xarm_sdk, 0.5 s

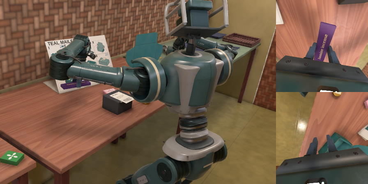R 370 -248 181, 22 3 -98, 55 82 15, 30. L 432 322 151, 0 10 -99, -100 -1 0, 38. Base. Camera -764 905 723, 71 -58 -41, -59 -80 10
right.set_servo_cartesian([369.6, -247.8, 181.3, 171.3, 9.2, 144.6])
right.set_gripper_position(234)
left.set_servo_cartesian([432.0, 321.5, 150.5, -180.0, 6.0, -89.5])
left.set_gripper_position(291)
base.move(0.0, 0.0, 0.0)

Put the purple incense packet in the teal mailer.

right.set_servo_cartesian([369.5, -247.5, 181.4, 171.3, 9.2, 144.6])
left.set_servo_cartesian([427.5, 310.5, 156.1, -180.4, 5.6, -90.4])
left.set_gripper_position(276)
base.move(0.0, -0.5, 0.0)
